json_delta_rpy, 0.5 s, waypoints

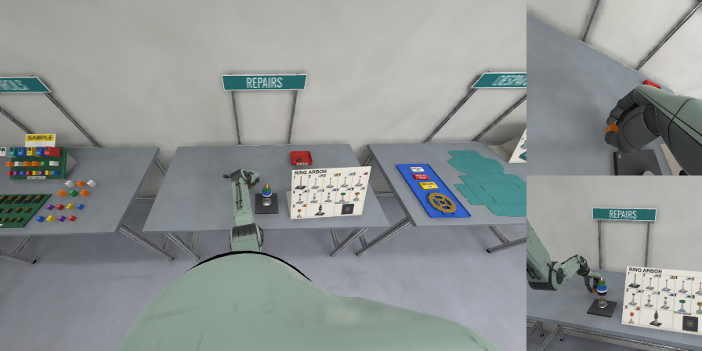R 744 -149 55, 0 0 -100, 71 -70 0, 11, tips 20 42 148, 30 72 150, 7 72 149, -13 49 72. Base. Head -18 51. Camera 103 -24 954, 60 -20 -78, -31 -95 0

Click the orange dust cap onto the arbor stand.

{"arm": {"position": {"x": -49.2, "y": -25.4, "z": 78.8}, "rotation": {"roll": 0.2, "pitch": 0.4, "yaw": 7.9}, "grip": 0.00, "thumb": {"thumb_x": 3.2, "thumb_y": 29.2, "thumb_z": -12.3}, "index": {"index_x": -2.0, "index_y": -17.0, "index_z": -6.0}, "middle": {"middle_x": -0.2, "middle_y": -14.8, "middle_z": -6.9}, "ring": {"ring_x": 0.0, "ring_y": 1.8, "ring_z": -4.6}}}
